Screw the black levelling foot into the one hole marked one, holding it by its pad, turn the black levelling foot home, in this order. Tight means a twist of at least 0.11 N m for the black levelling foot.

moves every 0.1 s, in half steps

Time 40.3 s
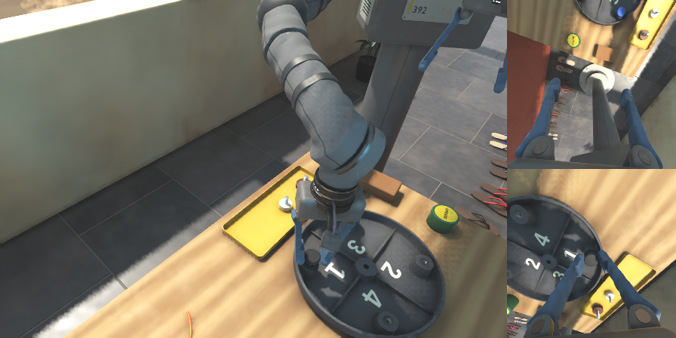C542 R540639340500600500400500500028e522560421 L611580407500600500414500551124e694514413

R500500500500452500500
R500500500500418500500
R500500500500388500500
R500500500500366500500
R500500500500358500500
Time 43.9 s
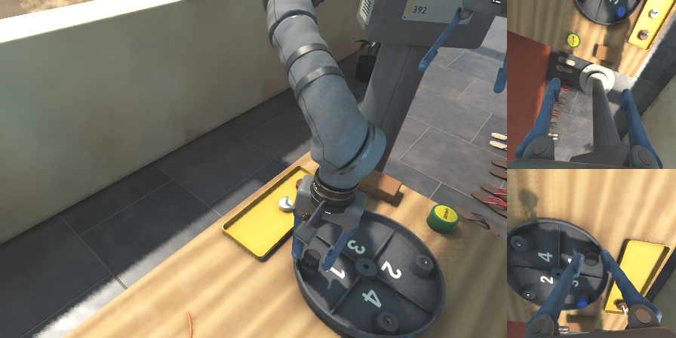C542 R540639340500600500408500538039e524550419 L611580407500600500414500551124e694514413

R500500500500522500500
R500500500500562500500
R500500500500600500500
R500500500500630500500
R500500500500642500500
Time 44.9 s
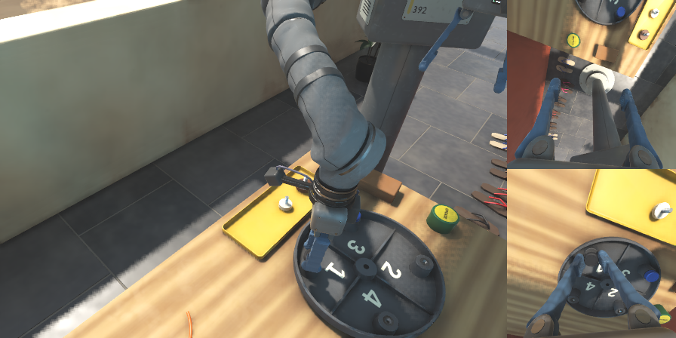C542 R540639340500600500541500591028e523552419 L611580407500600500414500551124e694514413

R500500502500648500500
R500500502500648500500
R500500502500648500500
R500500502500648500500
R500500502500648500500
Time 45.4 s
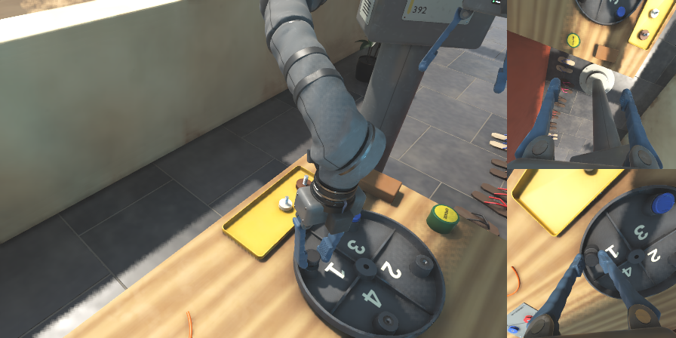C542 R540639340500600500598500522028e523554419 L611580407500600500414500551124e694514413

R500500502500648500500
R500500502500650500500
R500500502500648500500
R500500502500648500500
R500500502500648500500
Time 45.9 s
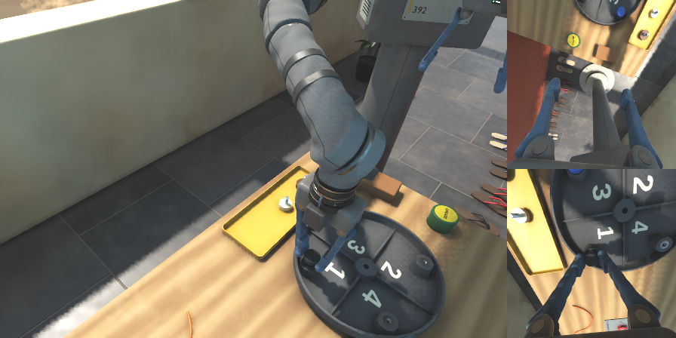C542 R540639340500600500568500427028e522555420 L611580407500600500414500551124e694514413

R500500502500648500500
R500500502500648500500
R500500502500648500500
R502500502500648500500
R502500500500648500500
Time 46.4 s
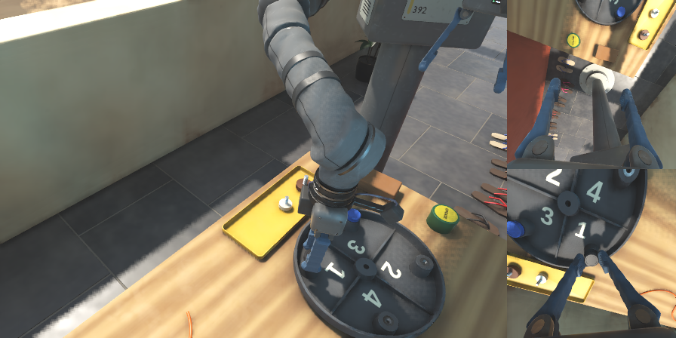C542 R540639340500600500471500404028e522557420 L611580407500600500414500551124e694514413

R502500500500648500500
R500500500500648500500
R500500500500648500500
R500500500500642500500
R500500500500602500500
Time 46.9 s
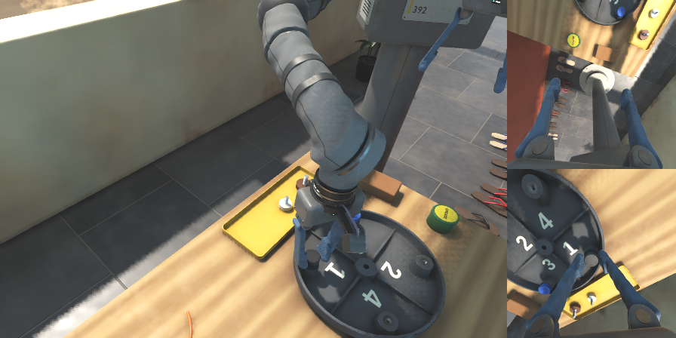C542 R540639340500600500403500476028e522560420 L611580407500600500414500551124e694514413

R500500500500558500500
hold
hold
hold
hold
R500500500500498500511
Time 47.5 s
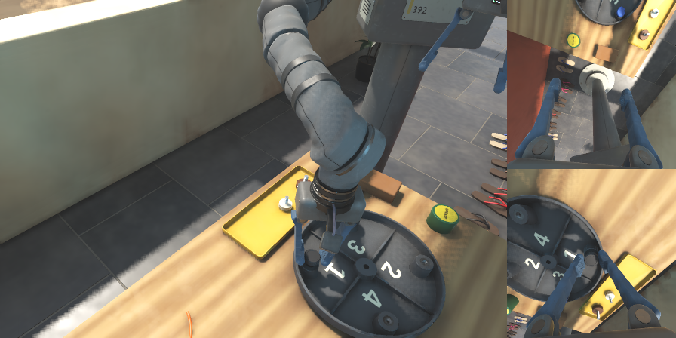C542 R540639340500600500400500501028e522560421 L611580407500600500414500551124e694514413

R500500500500492500500
R500500500500474500500
R500500500500452500500
R500500500500418500500
R500500500500388500500
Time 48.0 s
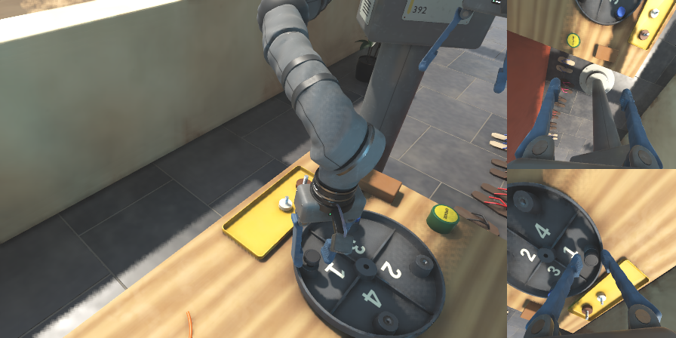C542 R540639340500600500402500478039e522560421 L611580407500600500414500551124e694514413

R500500500500368500500
R500500500500358500500
R500500500500356500500
R500500500500356500500
R500500500500356500500
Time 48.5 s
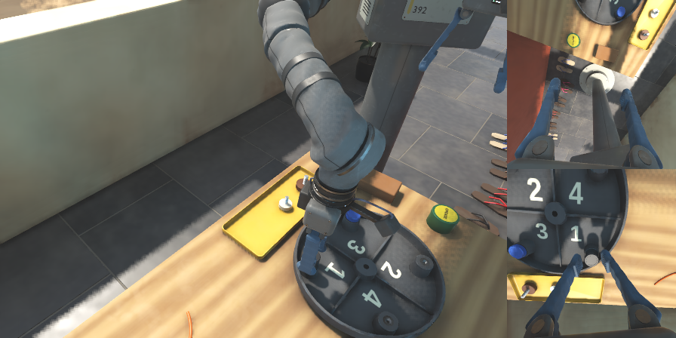C542 R540639340500600500462500407039e522558420 L611580407500600500414500551124e694514413

R500500500500356500500
R502500500500354500500
R500500500500354500500
R500500500500354500500
R500500500500356500500
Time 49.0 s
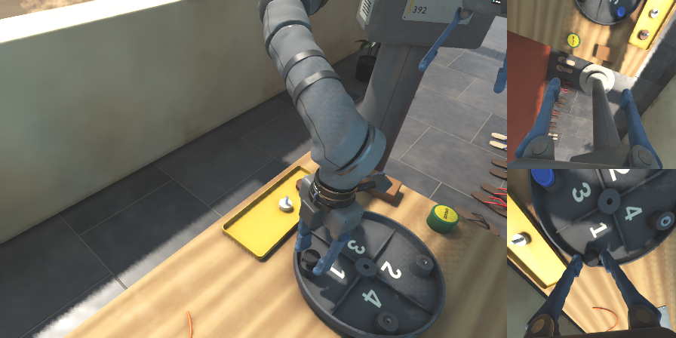C542 R540639340500600500559500419039e523556420 L611580407500600500414500551124e694514413

R500500500500356500500
R500498500500356500500
R500500500500356500500
R500500500502356500500
R500500500502356500500
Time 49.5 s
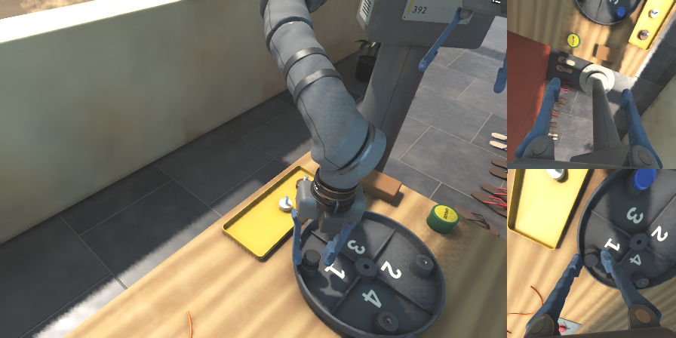C542 R540639341500600500600500508039e523554420 L611580407500600500414500551124e694514413

R500500500500356500500
R500498500500356498500
R498500500500356498500
R500500500500356500500
R500500500500354500500
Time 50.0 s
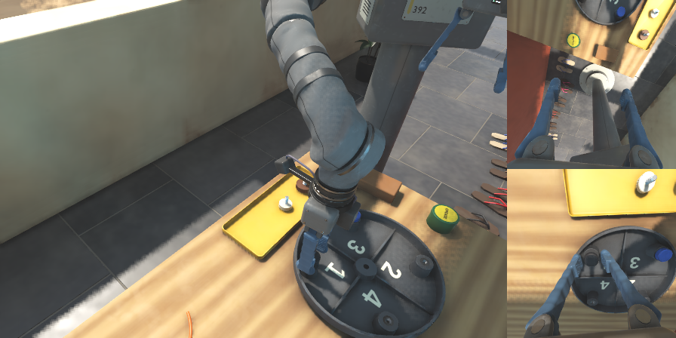C542 R540639340500600500537500593039e523552419 L611580407500600500414500551124e694514413

R500500500500354500500
R500500500500356500500
R500500500500356500500
R500500500500356500500
R500500500500356500500
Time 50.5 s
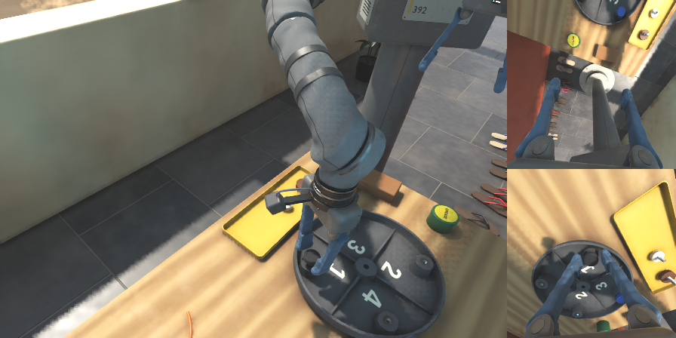C542 R540639341500600500449500586039e523551419 L611580407500600500414500551124e694514413

R500500500502362500500
R500500500502400500500
R498500500500444500500
R500500500
hold
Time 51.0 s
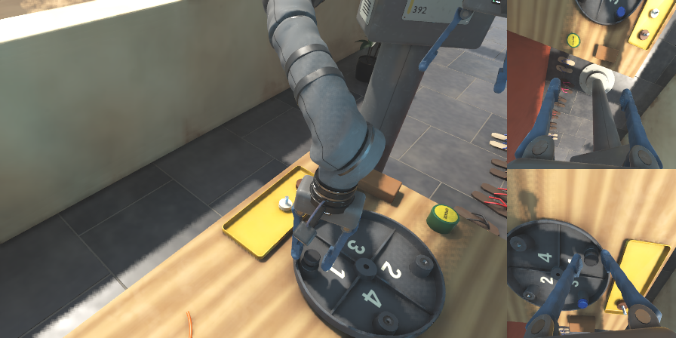C542 R540639340500600500408500538039e524551419 L611580407500600500414500551124e694514413

hold
hold
R500500500500508500483
R500500500502522500500
R500500500502560500500
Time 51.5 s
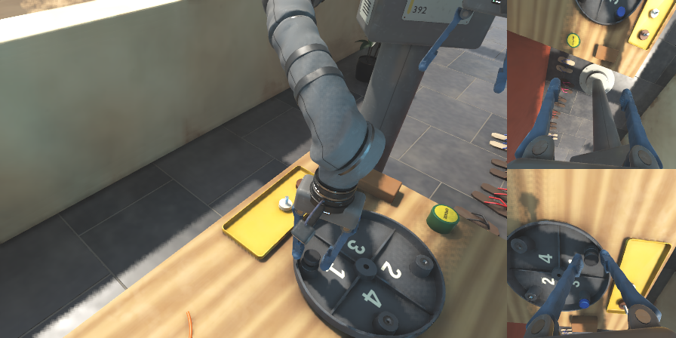C542 R540639340500600500410500544029e524551419 L611580407500600500414500551124e694514413

R500500500500600500500
R500500500500630500500
R500500500500644500500
R500500500500648500500
R500500500500648500500
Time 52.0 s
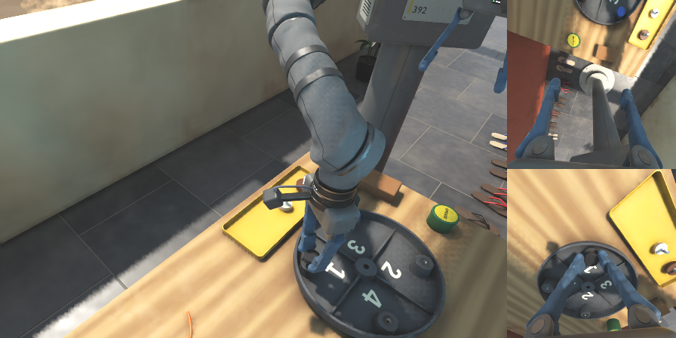C542 R540639340500600500479500598028e524552419 L611580407500600500414500551124e694514413

R500500500500648500500
R500500500500648500500
R500500502500648500500
R500500502500648500500
R500500502500648500500
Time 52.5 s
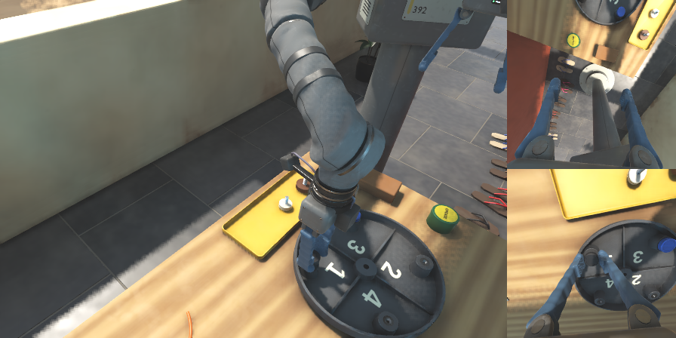C542 R540639340500600500574500568028e523553419 L611580407500600500414500551124e694514413

R500500502502648500500
R500500502502648500500
R500500502502648500500
R500500502500648500500
R500500502500648500500
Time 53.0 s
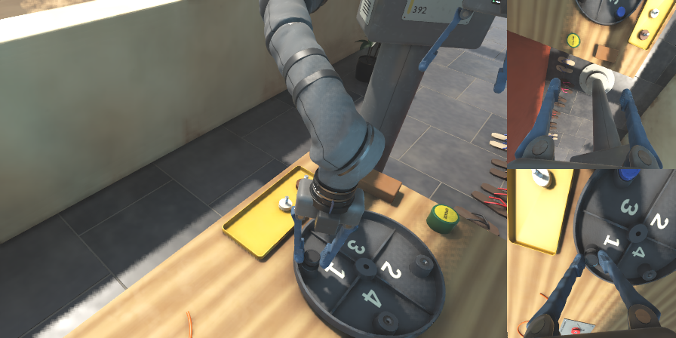C542 R540639340500600500596500471028e523554420 L611580407500600500414500551124e694514413

R500500502500648500500
R500500502502648500500
R500500502502648500500
R500500502502648500500
R500502502500648500500
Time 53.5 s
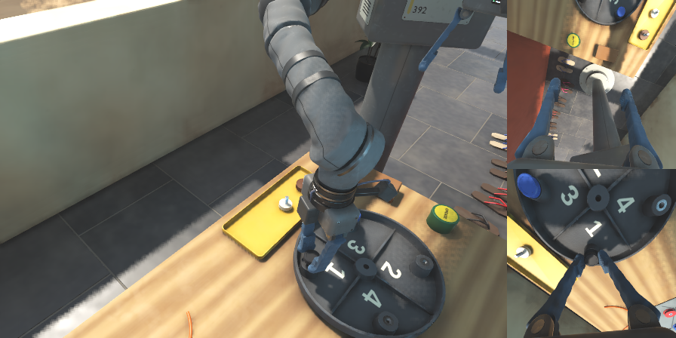C542 R540639340500600500523500403028e522556420 L611580407500600500414500551124e694514413

R500502502500648500500
R500502502500648500500
R500502502500648500500
R500502500500648500500
R500502500500648500500
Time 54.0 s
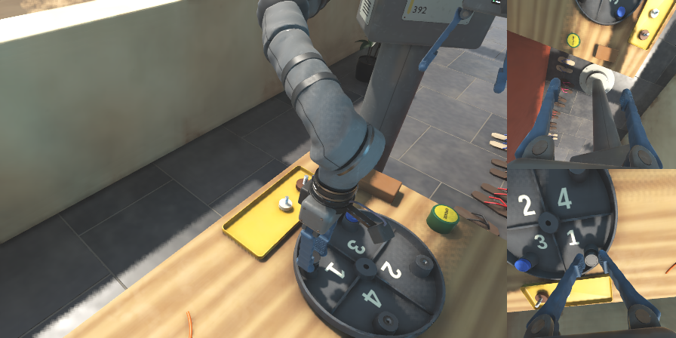C542 R540639340500600500421500439028e522559420 L611580407500600500414500551124e694514413

R500502500500648500500
R500502500500642500500
R500502500500604500500
hold
hold
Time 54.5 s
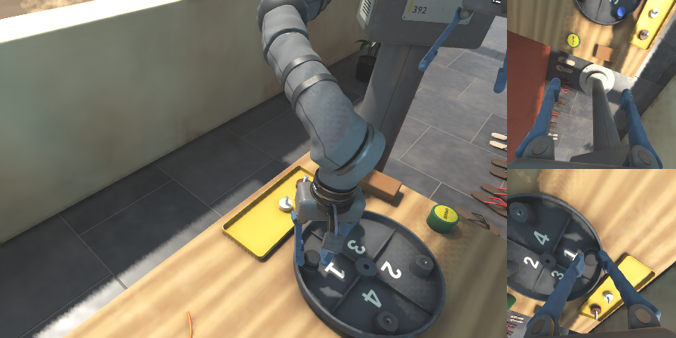C542 R540639340500600500400500499028e522560421 L611580407500600500414500551124e694514413

hold
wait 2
R500500500500498500511
R500500500500494500500
R500500500500476500500
R500500500500452500500
